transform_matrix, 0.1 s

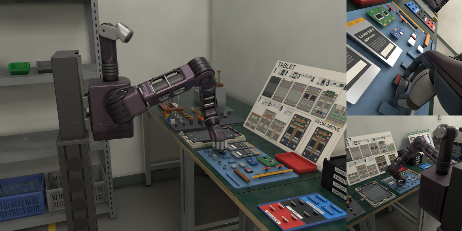R 478 -89 11, 5 0 -100, 7 -100 0, 9, tips 14 23 91, 14 54 92, 6 37 62, -8 33 55, -18 32 49. Base. Camera -13 -1329 565, 22 93 -28, 97 -23 -2
matrix: 0.996 0.073 0.050 0.478 0.072 -0.997 0.003 -0.089 0.050 0.001 -0.999 0.011; gripper: 0.009; thumb: 0.014 0.023 0.091; index: 0.014 0.054 0.092; middle: 0.006 0.037 0.062; ring: -0.008 0.033 0.055; little: -0.018 0.032 0.049
base: 0.000 0.000 0.000

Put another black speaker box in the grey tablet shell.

matrix: 0.996 0.073 0.050 0.478 0.073 -0.997 0.003 -0.089 0.050 0.000 -0.999 0.012; gripper: 0.006; thumb: 0.014 0.025 0.089; index: 0.015 0.050 0.090; middle: 0.006 0.037 0.060; ring: -0.008 0.034 0.053
